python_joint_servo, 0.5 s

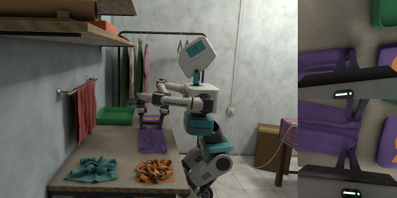R joints 98 39 -104 140 -105 80 100, 319 -122 742, 19 2 -98, 4 -100 -2, 16. L joints 92 -14 -99 55 -81 85 71, 462 -117 740, -5 2 -100, 4 -100 -2, 16. Torso joints 198. Base. Camera 407 1674 1349, 0 -98 -20, -100 -1 3
right.servo_j([1.706, 0.681, -1.820, 2.438, -1.827, 1.400, 1.745])
right.gripper.move(0.016)
left.servo_j([1.605, -0.238, -1.725, 0.965, -1.411, 1.492, 1.233])
left.gripper.move(0.016)
torso.move(0.198)
base.move(0.000, 0.000, 0.000)

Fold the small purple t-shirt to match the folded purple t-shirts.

right.servo_j([1.698, 0.808, -1.827, 2.484, -1.860, 1.351, 1.669])
right.gripper.move(0.058)
left.servo_j([1.614, -0.302, -1.741, 0.908, -1.425, 1.508, 1.242])
left.gripper.move(0.056)
